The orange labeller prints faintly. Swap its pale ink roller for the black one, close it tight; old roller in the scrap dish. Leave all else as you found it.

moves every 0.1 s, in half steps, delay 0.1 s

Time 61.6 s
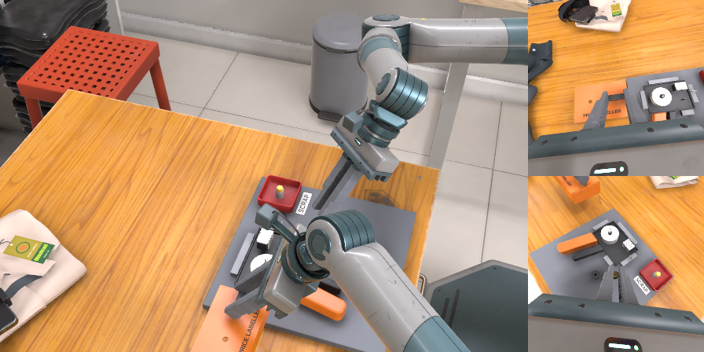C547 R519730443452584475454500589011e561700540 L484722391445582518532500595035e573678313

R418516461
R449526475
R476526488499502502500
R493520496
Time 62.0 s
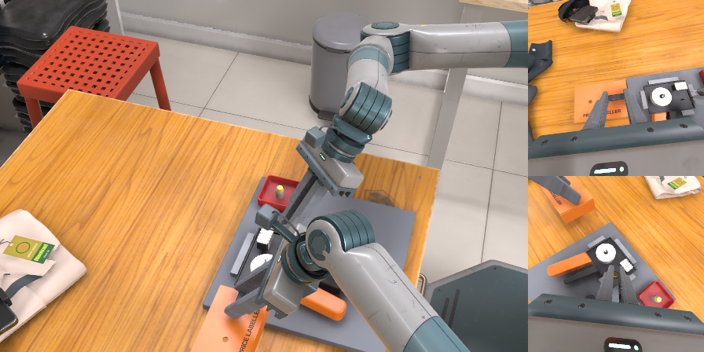C547 R504732436451584475454500589011e560701531 L484722391445582518532500595035e573678313

hold
hold
hold
hold
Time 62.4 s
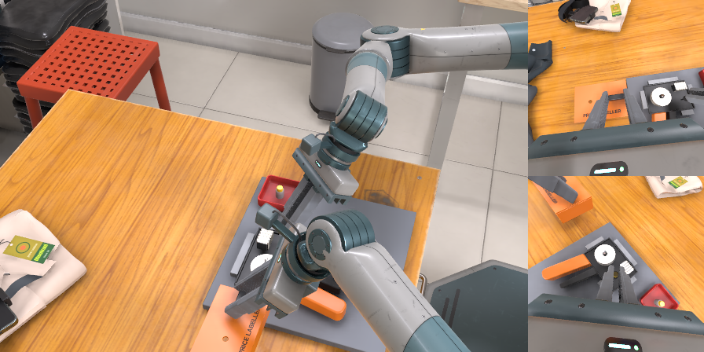C547 R503735436451583475455500589011e560702531 L484722391445582518532500595035e573678313

R502500501
R503502503
R503504503
R502506501
R502510501
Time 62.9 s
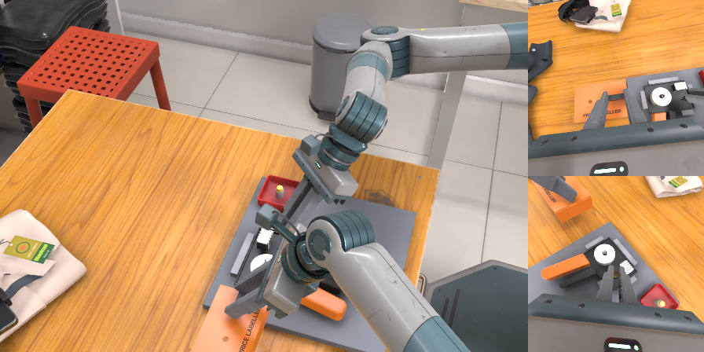C547 R503735436451583475455500589011e560702531 L484722391445582518532500595035e573678313

R502514501
R502516501
R502518501
R502520501
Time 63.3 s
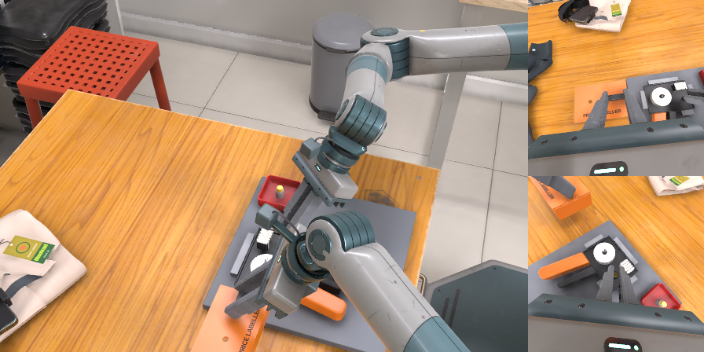C547 R503738436451583475455500589011e561704532 L484722391445582518532500595035e573678313

R502520501
R502514501
hold
hold
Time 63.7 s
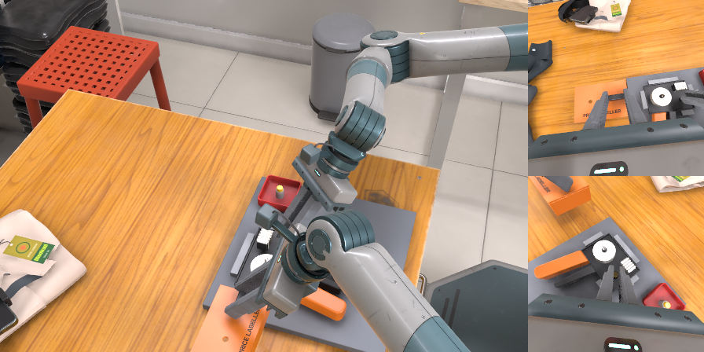C547 R503741436451583475455500589011e561706532 L484722391445582518532500595035e573678313

hold
R502500501500500500517
hold
hold
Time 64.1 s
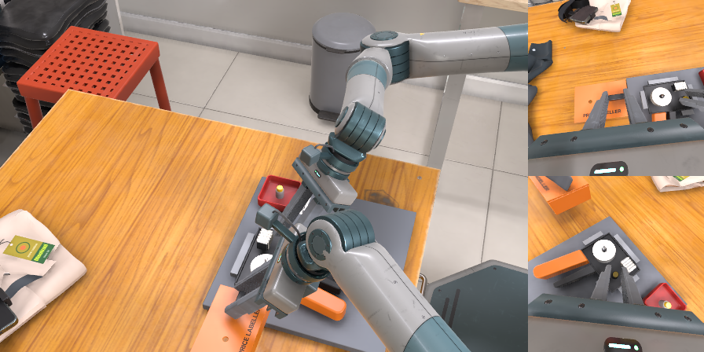C547 R503741436450583475455500589029e561706532 L484722391445582518532500595035e573678313

hold
R502494501 L503496503
R507480502 L507496517
R513464509500500500505 L513496536e488442516
R526448532500502500500 L524496568498500499500e473398535
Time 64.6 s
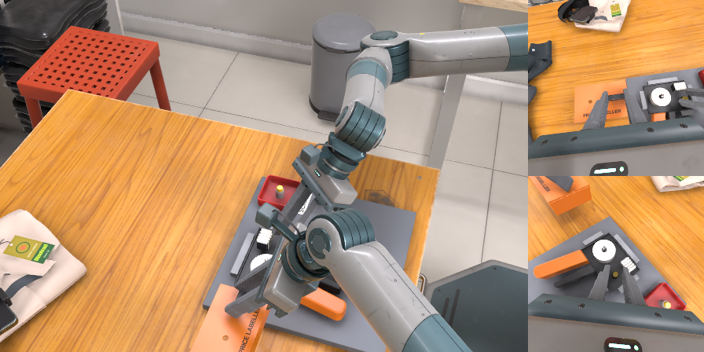C547 R504739436451583475455500589028e561705532 L485722393445582518531500595035e573675314

R541438561500506500514 L534496601e455364561
R554436593500512500500 L541496626495500497500e439346584
R564442613500514500522 L545498641e429348606
R568446624500516500500 L549500646496502495500e423362622
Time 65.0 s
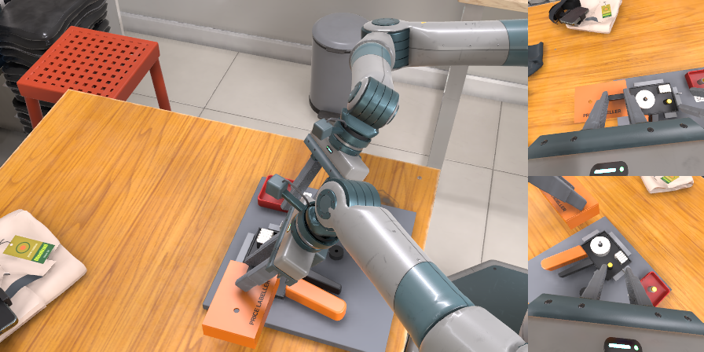C547 R510731445450583477458500591051e561701538 L489721406446582516531502595035e568658320

R571450627500518500509 L549500646
R571450629501518498500 L548502644496502495500
R571450629501518498508e534464601 L546504635
R571452627501518498500e541438613 L535516600
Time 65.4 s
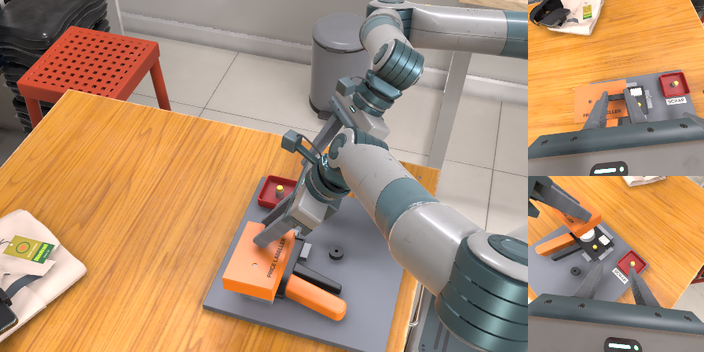C547 R520724464448583481467500594068e565699554 L496722428448584514531504595035e557638340

R567454622501516498503e548426613 L524528562
R557462602501514498500e544438593 L515526529
R545470574501510498500e537458568 Le482504516
R528482546
